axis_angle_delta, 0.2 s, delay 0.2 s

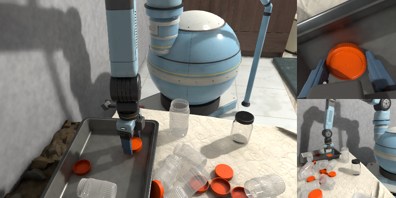R 595 438 34, 0 0 -100, 76 65 0, 65. Camera 833 977 618, -41 -71 -57, -85 52 -4

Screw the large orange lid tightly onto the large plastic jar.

position: 0.0 0.0 7.5; rotation: 0.01 -0.01 1.00 15.2; gripper: 5.6
